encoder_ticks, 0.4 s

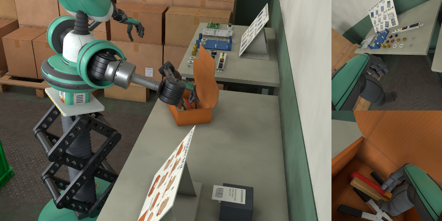R joints 73 42 -86 108 29 -86 89, 528 -141 63, 4 -7 -100, 94 -33 6, 23, tips 14 20 124, 21 58 126, 4 58 126, -12 56 120, -29 92 108. L joints 25 56 7 128 50 -90 29, 480 317 275, 18 0 -98, -98 -3 -18, 47, tips 15 -16 124, 21 -78 125, 4 -78 125, -12 -78 122, -28 -80 109. Torso joints 248. Base. Camera -510 -1560 993, 47 73 -49, 85 -53 2
2882,2521,1070,3276,2374,1074,3057,23,14,20,124,21,58,126,4,58,126,-12,56,120,-29,92,108,2328,2681,2124,3509,2615,1030,2378,47,15,-16,124,21,-78,125,4,-78,125,-12,-78,122,-28,-80,109,248,0,0,2048

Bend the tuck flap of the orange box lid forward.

2958,2607,1130,3423,2480,1000,3001,20,15,29,124,21,64,126,4,64,126,-12,63,122,-28,88,109,2328,2681,2124,3510,2614,1029,2379,47,15,-16,124,21,-78,126,4,-78,125,-12,-78,122,-28,-81,109,249,0,0,2048
